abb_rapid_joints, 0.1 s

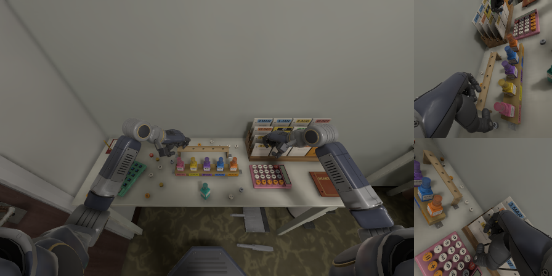R joints 67 51 -72 95 57 -71 -10, 519 -281 152, 0 0 -100, 91 42 0, 15, tips 18 25 107, 17 67 108, 7 44 74, -10 41 66, -21 39 60. L joints 40 40 -54 94 49 -80 -25, 518 125 153, 4 2 -100, -64 77 -1, 24, tips 16 -20 107, 16 -74 108, 6 -44 74, -10 -40 66, -22 -39 60. Torso joints 634. Base. Head 0 48. Camera 113 -1 693, 67 0 -74, 0 -100 0
T_ROB_R: MoveAbsJ [67.4,51.2,-72.0,94.8,57.0,-70.6,-10.2], vmax, fine, tool0;
T_ROB_R: g_MoveTo 14.9;
T_ROB_R: Set_thumb [17.7,25.5,106.8];
T_ROB_R: Set_index [17.4,67.2,107.5];
T_ROB_R: Set_middle [6.6,43.6,74.4];
T_ROB_R: Set_ring [-9.7,40.5,65.7];
T_ROB_R: Set_little [-20.9,39.4,59.6];
T_ROB_L: MoveAbsJ [39.6,39.8,-54.4,94.4,49.3,-80.0,-25.1], vmax, fine, tool0;
T_ROB_L: g_MoveTo 24.4;
T_ROB_L: Set_thumb [16.3,-19.6,106.5];
T_ROB_L: Set_index [16.3,-74.4,107.6];
T_ROB_L: Set_middle [5.7,-43.6,74.1];
T_ROB_L: Set_ring [-9.9,-39.8,65.9];
T_ROB_L: Set_little [-21.5,-38.7,59.8];
Set_torso [633.9];
Set_base [0.0,0.0,0.0];
Set_head [0.0,48.0];

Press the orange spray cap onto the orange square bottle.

T_ROB_R: MoveAbsJ [67.4,51.2,-72.0,94.8,57.0,-70.6,-10.1], vmax, fine, tool0;
T_ROB_R: g_MoveTo 15.1;
T_ROB_R: Set_thumb [17.7,25.5,106.6];
T_ROB_R: Set_index [17.4,67.1,107.6];
T_ROB_R: Set_middle [6.7,43.6,73.7];
T_ROB_R: Set_ring [-9.7,40.6,65.6];
T_ROB_R: Set_little [-21.3,39.3,58.7];
T_ROB_L: MoveAbsJ [45.4,40.5,-52.4,92.2,54.3,-82.7,-32.3], vmax, fine, tool0;
T_ROB_L: g_MoveTo 25.0;
T_ROB_L: Set_thumb [16.9,-19.6,107.2];
T_ROB_L: Set_index [16.3,-74.6,107.5];
T_ROB_L: Set_middle [6.2,-43.5,73.5];
T_ROB_L: Set_ring [-10.0,-39.7,65.8];
T_ROB_L: Set_little [-21.3,-38.6,59.9];
Set_base [0.0,0.1,0.0];
Set_head [-0.1,48.0];
